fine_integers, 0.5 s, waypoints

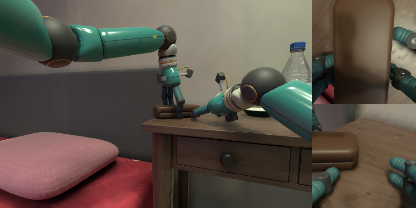R 718 65 779, 82 46 -34, 53 -84 13, 69, tips 0 -43 145, 12 43 146, -12 43 146. L 702 168 780, 18 -10 -98, -79 -61 -9, 58, tips 0 36 145, 12 -39 146, -12 -39 146. Camera 169 33 853, 93 36 -9, 36 -93 0
71765,6548,77869,-22807,-7758,-16664,6877,0,-4305,14509,1151,4282,14642,-1152,4282,14642,70161,16773,77955,27905,-13862,3288,5782,0,3610,14469,1152,-3910,14614,-1152,-3853,14594

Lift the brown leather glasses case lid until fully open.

72248,6800,78857,-22948,-7780,-16665,7103,0,-4369,14542,1151,4315,14644,-1152,4315,14644,69915,16568,77349,27863,-14027,3102,4397,0,909,13725,1151,-1417,14125,-1152,-1480,14118
